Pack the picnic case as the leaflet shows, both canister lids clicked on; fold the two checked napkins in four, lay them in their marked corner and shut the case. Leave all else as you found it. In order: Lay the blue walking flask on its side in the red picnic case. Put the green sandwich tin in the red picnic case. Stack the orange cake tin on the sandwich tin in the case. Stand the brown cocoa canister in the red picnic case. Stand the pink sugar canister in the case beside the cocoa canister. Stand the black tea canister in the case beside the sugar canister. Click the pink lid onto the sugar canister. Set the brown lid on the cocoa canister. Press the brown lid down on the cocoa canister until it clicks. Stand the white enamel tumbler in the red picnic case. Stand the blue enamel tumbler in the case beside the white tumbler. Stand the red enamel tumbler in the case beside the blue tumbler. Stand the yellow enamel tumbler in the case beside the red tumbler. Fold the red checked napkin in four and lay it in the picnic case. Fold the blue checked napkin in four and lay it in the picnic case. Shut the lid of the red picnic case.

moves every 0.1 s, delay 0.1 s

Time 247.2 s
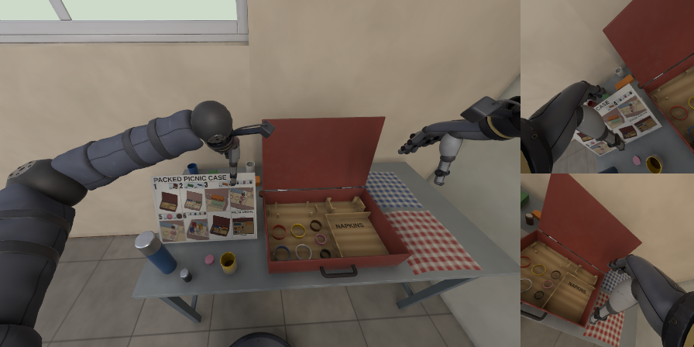C542 R598569335500600500494500600096t515488623i521606624m504606625r487607622l472604602e634574262 L481586351500600500505500400096t515512623i521394624m504394625r487393622l472396602e406558305 E497542

hold
Le503510501
Le507524502
Le510531502
Le514533502
Le516533501
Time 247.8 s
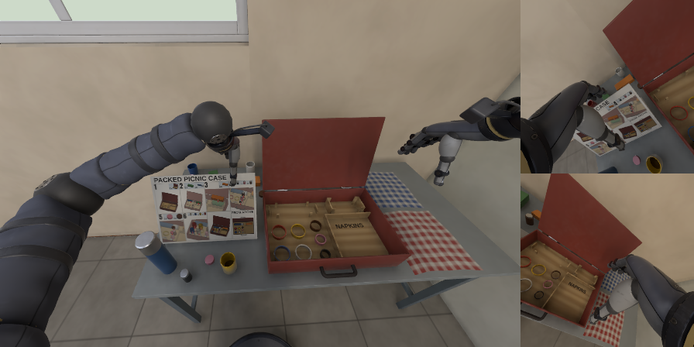C542 R598569335500600500494500600096t515488623i521606624m504606625r487607622l472604602e634574262 L481586351500600500505500400096t515512623i521394624m504394625r487393622l472396602e411570306 E497542

Le518532500
Lt500498501i500502501m500502500r500503500l500502501e518530499
L492502498500500497500t500496501i500505501m500505500r500505500l500503502
L482504496501500493500t500496501m500505500r500505500e476510487
L469507494501500488500t500495501i500504500m500505500r500505500e455506476
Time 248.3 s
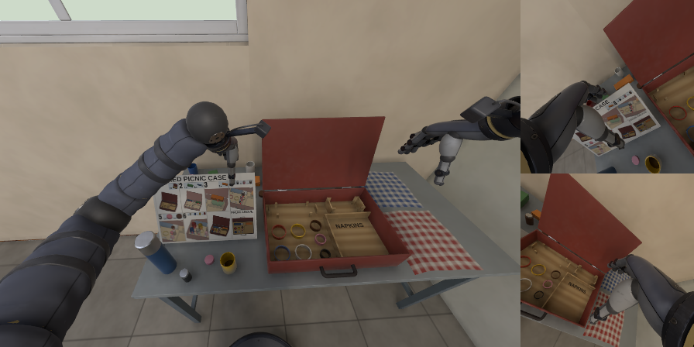C542 R598569335500600500494500600096t515488623i521606624m504606625r487607622l472604602e633574262 L478586350503600500505500400096t515509624i521398625m504397625r488397622l472398603e415582305 E497542

L460509492500500485500t500492502i500503501m500501500r500503500l500503501e447514465
L455510490500500483500t500498500i500501500m500502500l500501501e450519457
L456511490501500482500t500494501i500504501m500502500l500501501
L458510491501500483500t500487501i500508501m500505500e461522447
L459511491501500483500t500502499i500499499m500501500
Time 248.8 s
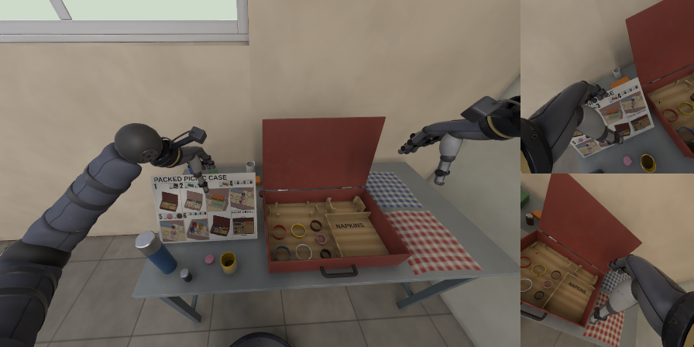C542 R598569335500600500494500600096t515488623i521606624m504606625r487607622l472604602e634574262 L456592345535594502505500400080t515499626i521405626m504402625r488401622l472401605e387592279 E497542

L458512491501500483500m500499500
L457512491500500483500i500495499
L458512490501499483500
L460513489501499483500
L462515488501498483500e489503447
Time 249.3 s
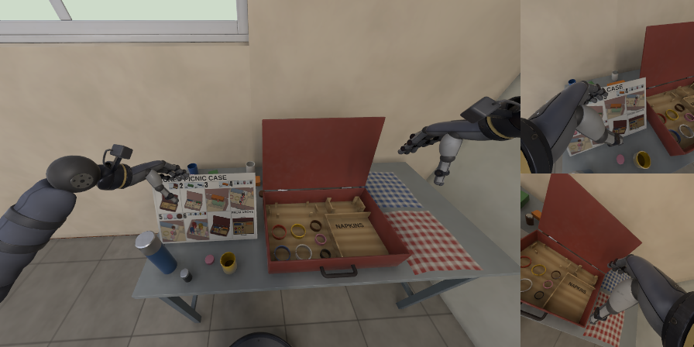C542 R598569335500600500494500600096t515488623i521606624m504606625r487607622l472604602e634574262 L435598340563578504506500400088t515504624i521401625m504401625r488401622l472402606e373594248 E497542

L463517487502497483500
L465519484502496483500
L466520483502496483500
L468521481502495484500
L470522480502494484500
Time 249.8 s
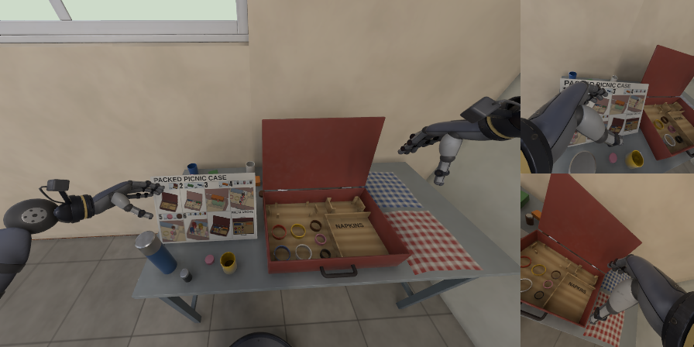C542 R598569335500600500494500600096t515488623i521606624m504606625r487607622l472604602e634574262 L417607332583554513514502401088t515504624i521401625m504401625r488401622l472402606e377604225 E497542

L472524479503494485500
L474525477503494485500
L476525476503493485500
L478526476503492485500
L480530478503491486500
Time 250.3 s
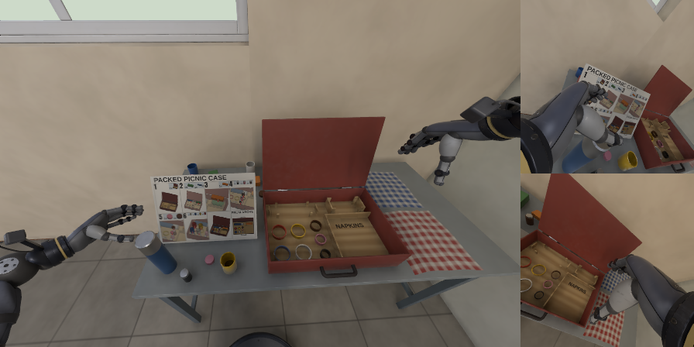C542 R598569335500600500494500600096t515488623i521606624m504606625r487607622l472604602e634574262 L403619320592528527528502404088t515504624i521401625m504401625r488401622l472402606e393618210 E497542

L482534479503491486500
L487540481503491487500
L493546484503490489500
L498550488503489492500
L503550491503489494500
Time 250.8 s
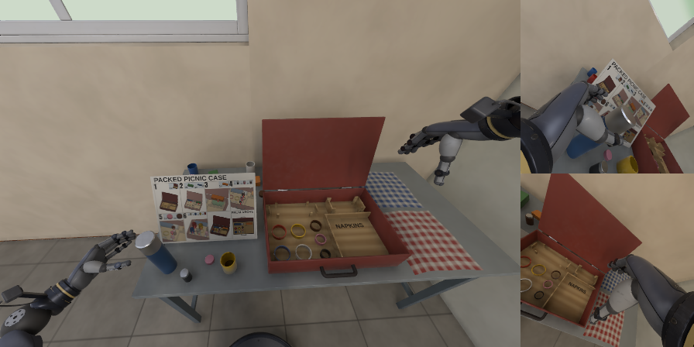C542 R598569335500600500494500600096t515488623i521606624m504606625r487607622l472604602e634574262 L397641311589505546546500411088t515504624i521401625m504401625r488401622l472402606e413629206 E497542

L506542495502491496500
L505530497501494497500
L502516498
L500506499500499500500
hold
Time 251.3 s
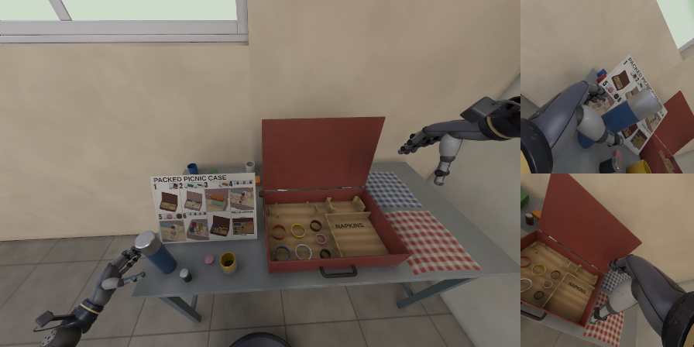C542 R598569335500600500494500600096t515488623i521606624m504606625r487607622l472604602e634574262 L399654309584500554554500416088t515504624i521401625m504401625r488401622l472402606e423633208 E497542

hold
hold
hold
L507501504t500495500i500505500m500505500r500505500l500503502
L514503508
L517504511t500498500i500502500m500501500r500505500
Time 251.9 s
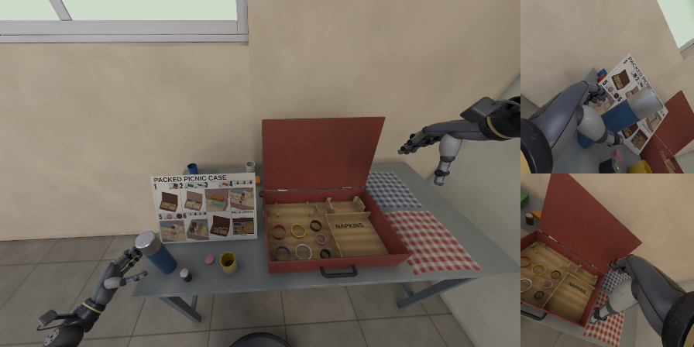C542 R598569335500600500494500600096t515488623i521606624m504606625r487607622l472604602e634574262 L401655311584500554554500416080t515501624i521406625m504405625r488405622l472405607e424634209 E497542

L517504511t500491501i500504501m500502500r500502500e506502502
L517504511t500499500i500501500e502501499
L516504509e499499497
L510502505e498499498
hold
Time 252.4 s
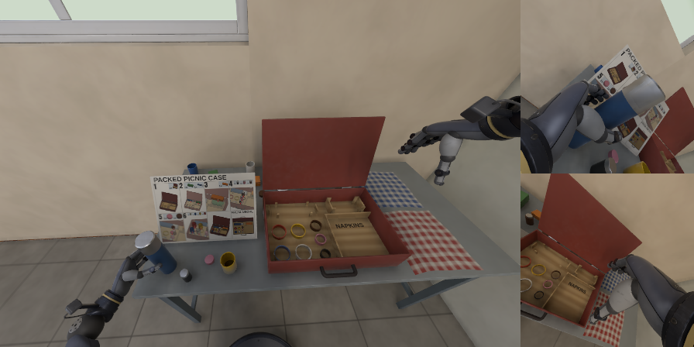C542 R598569335500600500494500600096t515488623i521606624m504606625r487607622l472604602e634574262 L410657316584500554554500416077t515498624i521407625m504407625r488406622l472405607e425634209 E497542

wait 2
Lt500495500i500505500m500505500r500505500l500511502
hold
Lt500495500i500505500m500505500r500505500l500509501
Lt500495500i500505500m500505500r500505500l500506500
Lt500495500i500505500m500505500r500505500l500506500
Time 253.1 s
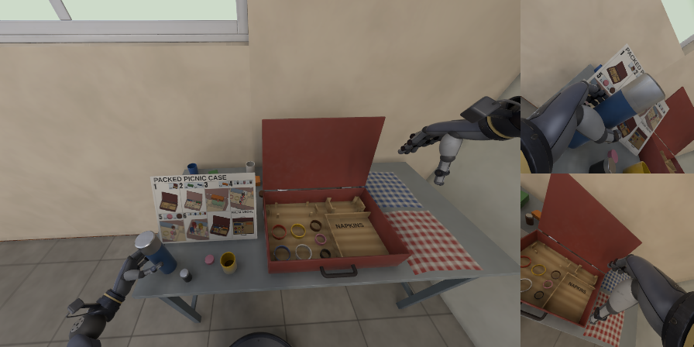C542 R598569335500600500494500600096t515488623i521606624m504606625r487607622l472604602e634574262 L410657316584500554554500416066t515494624i521412625m504412625r488412622l472417609e425634208 E497542

Lt500495500i500505500m500505500r500505500l500506500
Lt500495500i500505500m500505500r500505500l500506500
Lt500496500i500505500m500505500r500505500l501500500
L500500500t499500500i500505500m500505500r500505500l500499500
Lt500492500i500503500m500501500r500505500l500499500
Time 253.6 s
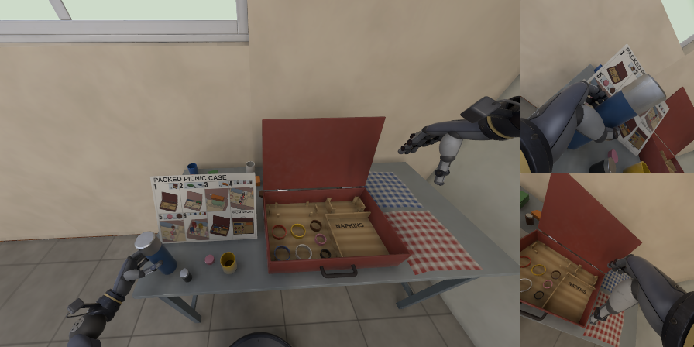C542 R598569335500600500494500600096t515488623i521606624m504606625r487607622l472604602e634574262 L409657316584500554554500416055t515490624i521420625m504420625r488421622l473422609e425634209 E497542

Lt501474496i500511499m500505499r500503500l500501500
Lt503458489i500519497m500509498r500504499
Lt504455486i499522495m500511497r500506499
Lt504455485i499525494m500514496l500503500
hold
Lt503456485l500503500
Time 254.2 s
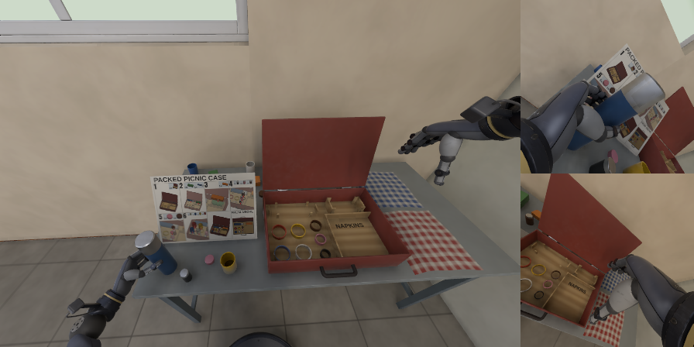C542 R598569335500600500494500600096t515488623i521606624m504606625r487607622l472604602e634574262 L409657316584500554554500416051t516486624i520420625m504420625r487420622l473423609e425634209 E497542

Ll500503500
L500496500
L500489500
L502478501500500500500
L505468502500500502500t501455485m501514497l501501500
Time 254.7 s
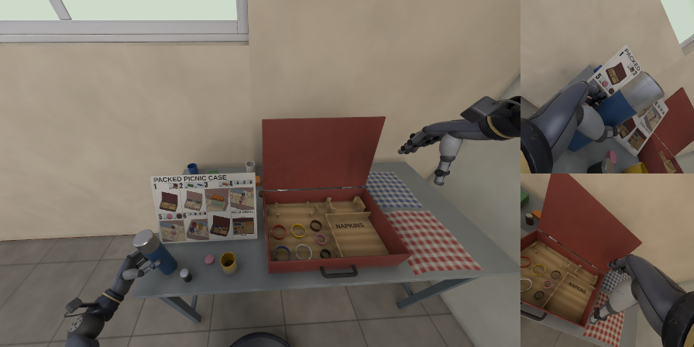C542 R598569335500600500494500600096t515488623i521606624m504606625r487607622l472604602e634574261 L410654316584500554554500416051t517486624i520420625m503420625r487421622l472425609e425634207 E497542

L513466505498500507500
L523472509496501512500
L530479512496501515500
L532484513496501516500
L532486513495501516500
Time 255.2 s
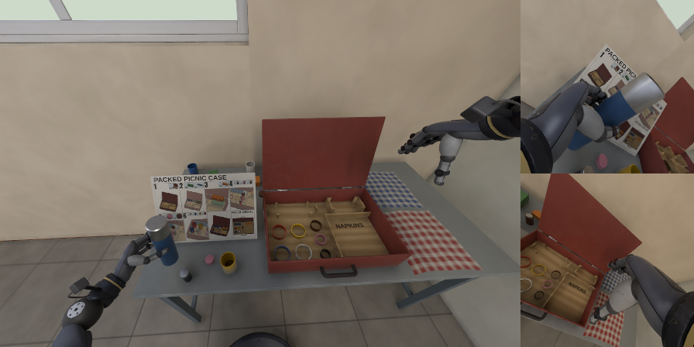C542 R598569335500600500494500600096t515488623i521606624m504606625r487607622l472604602e634574262 L422641322582522553553506415051t515486624i520420625m504420625r487421622l473424609e418629200 E497542

L532486513496501516500
L533486512496502515500
L533486512496502515500
L534488512496501516500l500503500
L537489513497500516500
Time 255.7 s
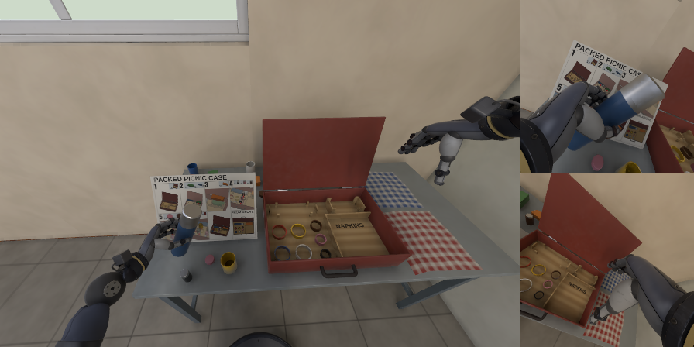C542 R598569335500600500494500600096t515488623i521606624m504606625r487607622l472604602e634574262 L440635328573549547547514413051t515486624i520421625m504420625r487421622l472424609e416630205 E497542

L540490513497501517500
L543491512497501517500e531515529
L545492512498501517500e517510530
L548493511499502517500e507507533
L550495510499502516500e504505536
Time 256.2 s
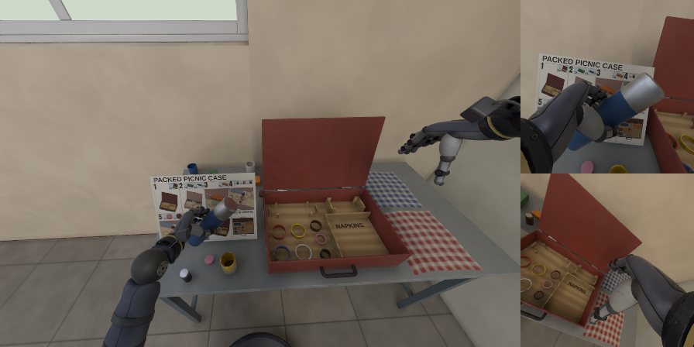C542 R598569335500600500494500600096t515488623i521606624m504606625r487607622l472604602e634574262 L460632335557570543541522411051t515486625i520421625m504420625r487421622l472424609e428637217 E497542

L551497509499502515500e504503539
L551498508500502515500e504501542
L551499508501502515500e505499545
L551500507501502514500e507496548
L552500507501502513500e510492551
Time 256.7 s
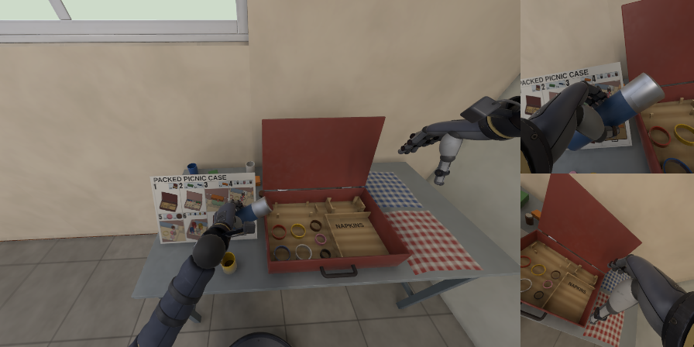C542 R598569335500600500494500600096t515488623i521606624m504606625r487607622l472604602e634574262 L490633340534584541529532410051t515486625i520421625m504420625r487421622l472424609e432638244 E497542

L552501506501503513500e514489553
L551501506501503513500e527489545
L551501507500502513500e539490533
L553500506500502513500t501455485r501507499l499501500e540484535
L553500505501503513500e534476543
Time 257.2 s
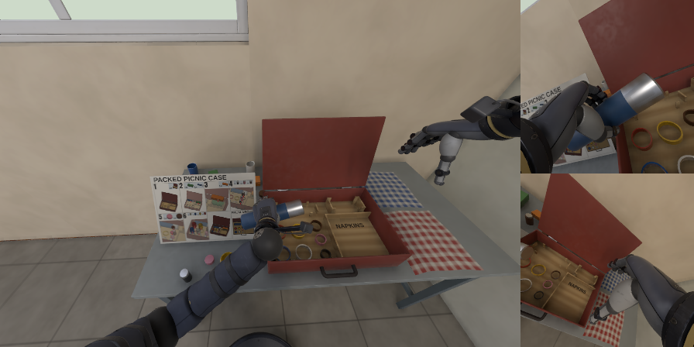C542 R598569335500600500494500600096t515488623i521606624m504606625r487607622l472604602e634574262 L518635344514590541517539409051t515486625i520421625m504420625r487421622l472425609e448631267 E497542

L552500506501503513500e534469547
L546500506500502512500e535467541
L535499505500502509500e529471529
L523499502500501506500e519480517
L510498500e509490507
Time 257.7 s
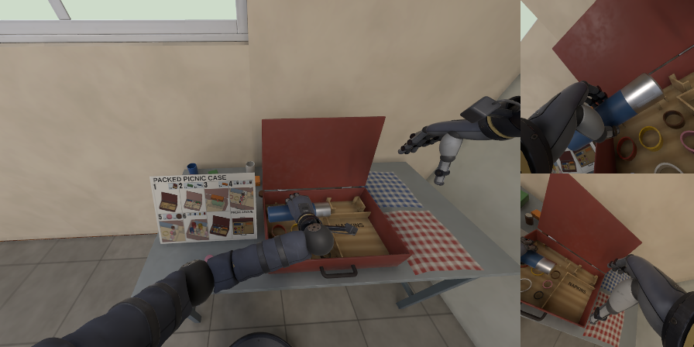C542 R598569335500600500494500600096t515488623i521606624m504606625r487607622l472604602e633574261 L538636347498591542506542410051t515486625i520421625m504420625r487421622l472424609e461618283 E497542

hold
hold
hold
Ll501501500e498498503
Le496492511
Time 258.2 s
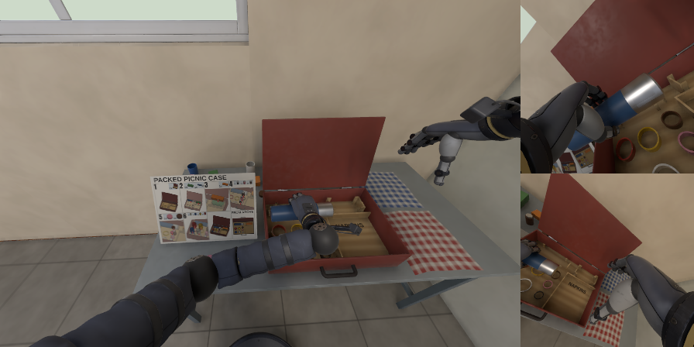C542 R598569335500600500494500600096t515488623i521606624m504606625r487607622l472604602e634574261 L539636347497591542506542409051t515486625i520421625m504420625r487421622l472424609e464616285 E497542

L500498499e495486517
R499499499 Le495483518
hold
Le498494505
hold
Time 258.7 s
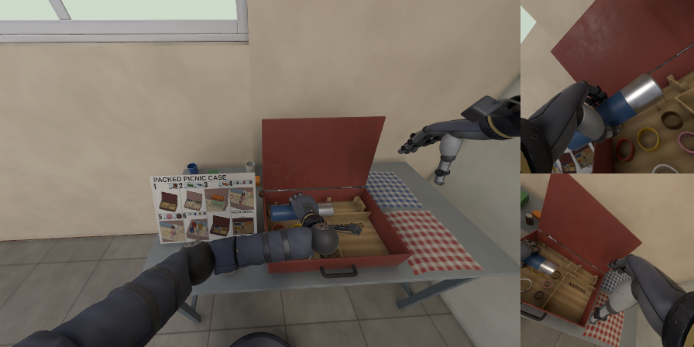C542 R598569334500600500494500600096t515488623i521606624m504606625r487607622l472604602e634574261 L539636347498591542506542409051t515486625i520421625m504420625r487421622l472424609e462610292 E497542

hold
hold
hold
B505500500
B518500500
B534500500
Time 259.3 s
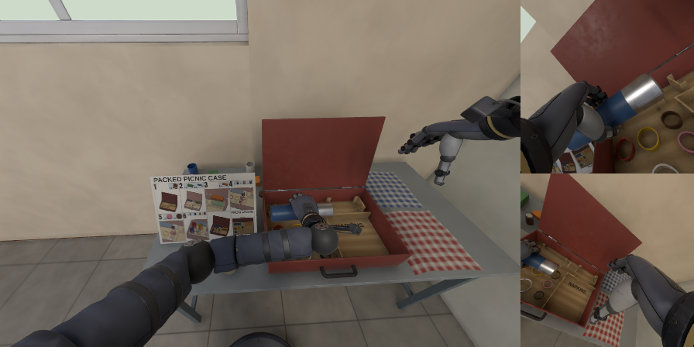C542 R598568335500600500494500600096t515488623i521606624m504606625r487607622l472604602e633574264 L539635348497591542506542410051t515486625i520421625m504420625r487421622l472424609e461610295 E497542

B546500499
B548500499
B541500500
B527500500
hold
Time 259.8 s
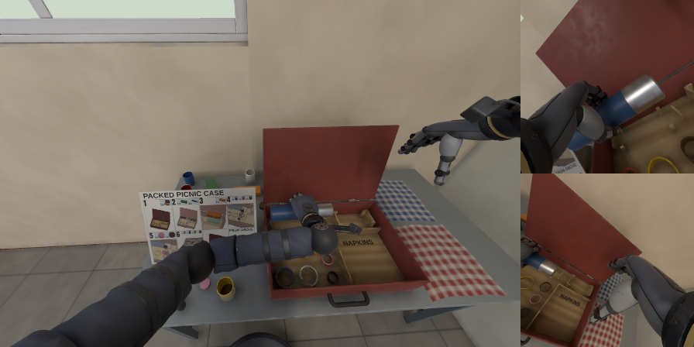C542 R598570334500600499494501600096t515488623i521606624m504606625r487607622l472604602e633574259 L539637346497591541506541409051t515486625i520421625m504420625r487421622l472424609e462609290 E497542

hold
hold
hold
hold
hold
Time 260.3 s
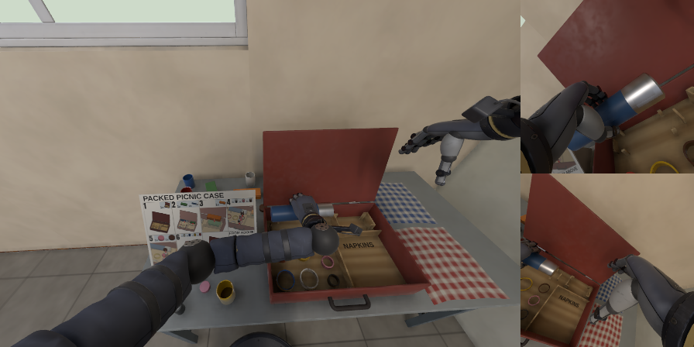C541 R598568335500600501495499600096t515488623i521606624m504606625r487607622l472604602e633574264 L539635348498590543506543410051t515486625i520421625m504420625r487421622l472424609e462610295 E497542

hold
hold
hold
hold
L501509504e501496503
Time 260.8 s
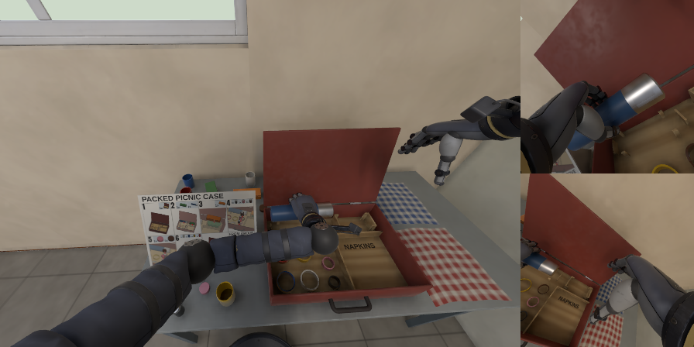C542 R598569335500600500494500600096t515488623i521606624m504606625r487607622l472604602e633574262 L539635348498591542506542410051t515486625i520421625m504420625r487421622l472424609e462610293 E497542

L504521510500500501500t500455485i501525495l500502500e504494504
L506531512500501502500e508497500
L507535511500501502500e512501495
L506534509e513504492
L503522505e509503494
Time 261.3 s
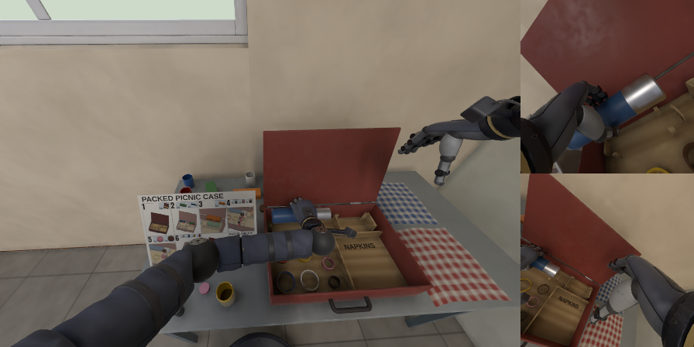C542 R598569334500600500494500600096t515488623i521606624m504606625r487607622l472604602e633574261 L542650353495591542504542409051t515487625i522421626m504421625r488421622l472424609e466609291 E497542

L501508501500501500500
hold
hold
hold
hold
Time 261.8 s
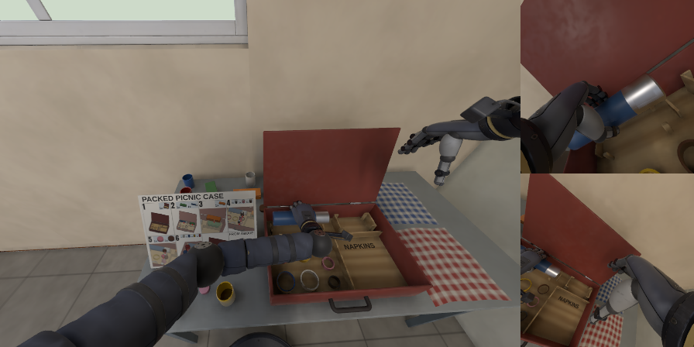C542 R598569334500600500494500600096t515488623i521606624m504606625r487607622l472604602e634574261 L542655354496591542503542409051t515487625i522421626m504421625r488421622l472424609e467609291 E497542

hold
hold
L499497499
hold
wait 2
L500500499
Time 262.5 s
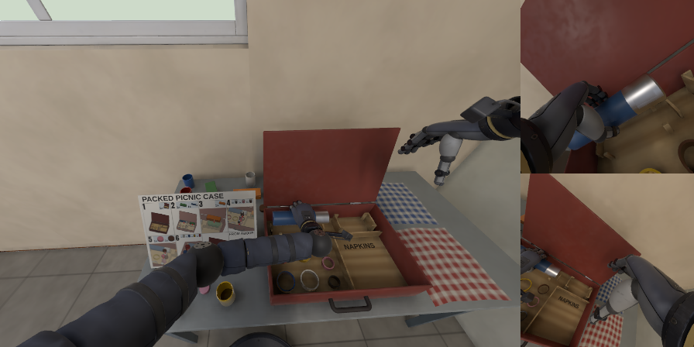C542 R598569335500600500494500600096t515488623i521606624m504606625r487607622l472604602e633574261 L542654354496591542503542409051t515487625i522421626m504421625r488421622l472424609e467609291 E497542

L500502500e501498502
L500503500e502496504
L500503500e502495504
L500503500e502495503
L499503500e501495504
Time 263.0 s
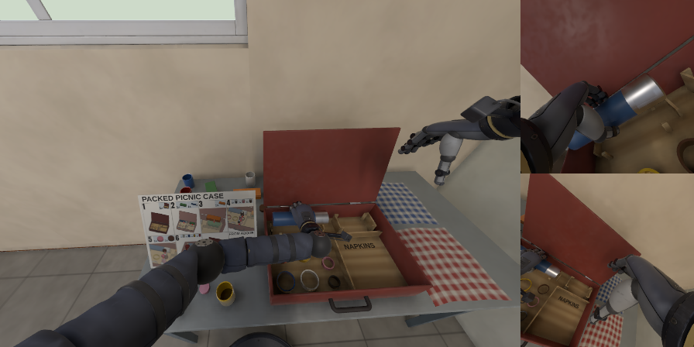C542 R598569334500600500494500600096t515488623i521606624m504606625r487607622l472604602e633574261 L542656354496591542503542409051t515487625i522421626m504421625r488421622l472424609e467608292 E497542

L499503500e502496503
L499503500e502496503
L500502500e502497502
L500501500t502455485i499524495r500506499e501498502
hold
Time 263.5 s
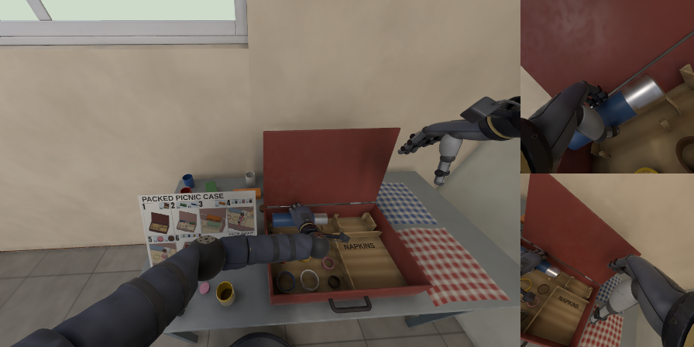C542 R598569334500600500494500600096t515488623i521606624m504606625r487607622l472604602e633574261 L542659355496591542503542409051t515487625i522421626m504421625r488421622l472424609e468606293 E497542

L500498499
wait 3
L499498499
R500500499 L498498500500499500500 B500500498
R501500498 L497498500 B500500495
R503499496500501500500 L497498500 B500500492
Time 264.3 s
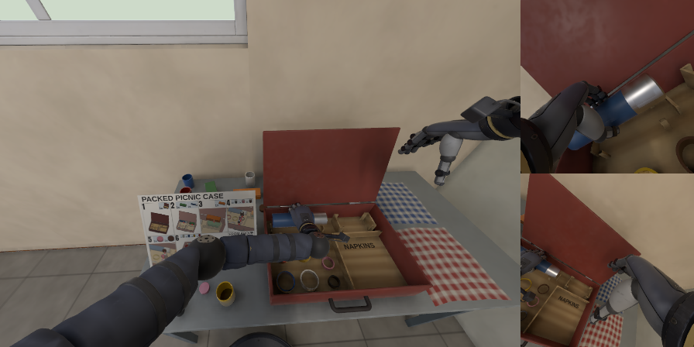C542 R599569334500600500495500600096t515488623i521606624m504606625r487607622l472604602e634574261 L542659355495591542504542409051t515487625i521421626m504421625r488421622l472424609e468606293 E497542

R505499494 L496498500 B500500489
R505500494500501500500 L494498501500499500500 B500500487
R504500495500501500500 L491498501500498500500 B500500485
R503499496500501500500 L488498502500497500500 B500500484
R502499496500501500500 L487498503500497500500 B500500482
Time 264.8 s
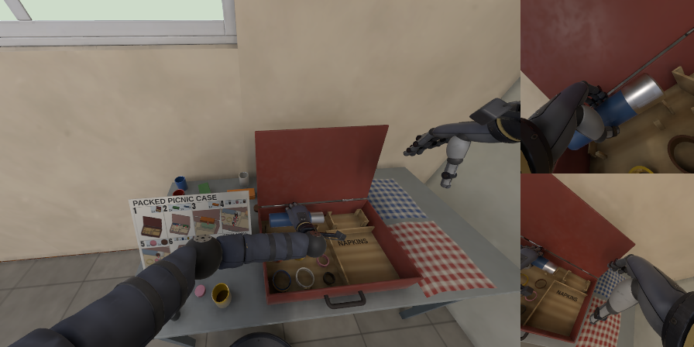C542 R601569332500600500497500600096t515488623i521606624m504606625r487607622l472604602e634574259 L538659356494591542507542409051t515487625i521421626m504421625r488421622l472424609e465606294 E497542

R503499496500501500500e499504500 L485498503500497501500 B500500480
R503500496500501500500e498505502 L484498503501497501500 B500500479
R503500497e499504500 L483498503501496500500 B500500478
R502499497e499502501 L480498504500496500500 B500500477
R501499497 L479498504500496500500 B500500476
